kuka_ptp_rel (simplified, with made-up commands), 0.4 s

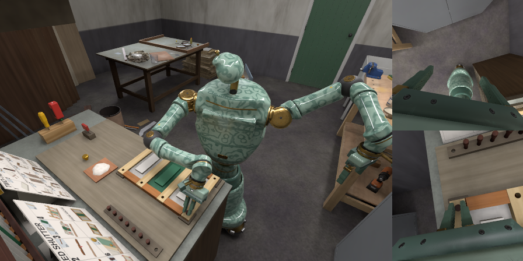R joints 85 17 -82 96 86 -117 129, 568 -56 66, 47 -12 -87, -25 -97 0, 14. L joints 41 131 -39 113 149 -92 67, 283 538 218, 0 0 -100, 70 -71 0, 110. Torso joints 283. Base. Camera 978 119 827, -75 -26 -61, -34 94 1

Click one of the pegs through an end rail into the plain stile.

R: PTP_REL {A1 -0.95, A2 -0.17, A3 -0.22, A4 -0.81, A5 -1.58, A6 1.18, A7 -0.94}
R: GRIP(6.0)
L: PTP_REL {A1 -0.28, A2 -0.17, A3 0.21, A4 -0.19, A5 0.00, A6 -0.05, A7 0.07}
